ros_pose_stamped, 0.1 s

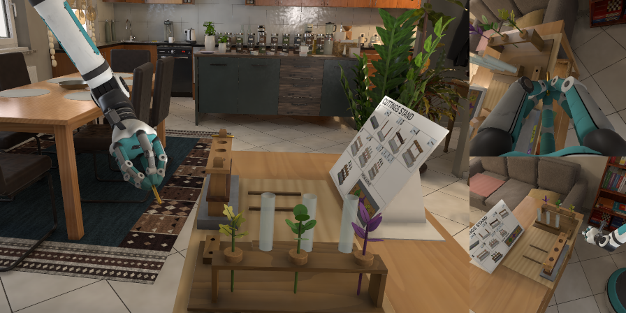R 678 93 158, 48 -62 -62, -40 48 -78, 2, tips 0 -9 145, 9 -3 145, 5 8 146, -5 7 145, -8 -3 146. Base. Camera 860 -669 475, -1 95 -32, 100 2 2
pose: {position: {x: 0.6776, y: 0.0934, z: 0.1577}, orientation: {x: -0.303, y: 0.848, z: -0.413, w: 0.138}}
gripper: {position: 0.0020}
thumb: {thumb_x: 0.0000, thumb_y: -0.0089, thumb_z: 0.1452}
index: {index_x: 0.0089, index_y: -0.0032, index_z: 0.1449}
middle: {middle_x: 0.0049, middle_y: 0.0078, middle_z: 0.1456}
ring: {ring_x: -0.0054, ring_y: 0.0071, ring_z: 0.1453}
little: {little_x: -0.0080, little_y: -0.0027, little_z: 0.1457}
base: {forward: 0.0000, left: 0.0000, turn_left: 0.000}

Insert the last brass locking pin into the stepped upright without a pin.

pose: {position: {x: 0.6710, y: 0.1069, z: 0.1602}, orientation: {x: -0.406, y: 0.763, z: -0.479, w: 0.150}}
gripper: {position: 0.0000}
thumb: {thumb_x: 0.0000, thumb_y: -0.0008, thumb_z: 0.1400}
index: {index_x: -0.0011, index_y: 0.0008, index_z: 0.1389}
middle: {middle_x: -0.0031, middle_y: -0.0042, middle_z: 0.1365}
ring: {ring_x: 0.0016, ring_y: -0.0019, ring_z: 0.1393}
little: {little_x: 0.0030, little_y: 0.0023, little_z: 0.1387}
base: {forward: -0.0002, left: 0.0000, turn_left: 0.000}
